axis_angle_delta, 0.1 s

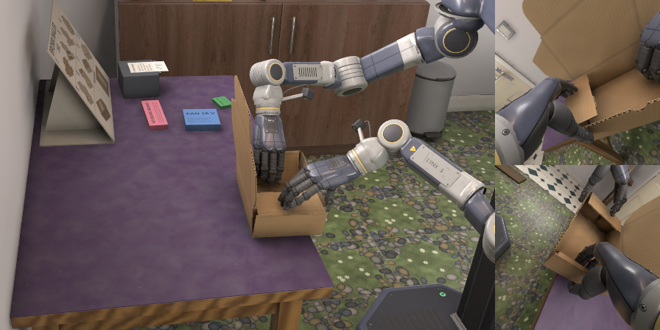R 560 -102 29, 0 -6 -100, 8 100 -6, 44, tips 15 23 124, 21 81 125, 4 83 126, -12 78 122, -27 71 109. L 541 112 75, 30 -7 -95, -95 -5 -29, 95, tips 15 8 124, 21 -102 125, 4 -102 125, -12 -102 121, -28 -101 104. Base. Camera 968 1250 876, -21 -83 -51, -98 21 7

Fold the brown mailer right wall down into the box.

right position: 0.1 -0.3 0.0; rotation: 0.96 0.23 -0.17 1.4; gripper: 4.2; thumb: 0.0 0.3 0.0; index: 0.0 0.0 0.0; middle: 0.0 0.0 0.0; ring: 0.0 -0.1 -0.1; little: 0.0 0.0 0.0
left position: -0.3 0.1 -1.6; rotation: -0.15 0.98 0.13 3.9; gripper: 8.0; thumb: 0.0 0.0 0.0; index: 0.0 0.0 0.0; middle: -0.1 2.2 0.1; ring: 0.0 0.0 0.0; little: 0.0 0.0 0.0
base: 0.0 0.0 0.0
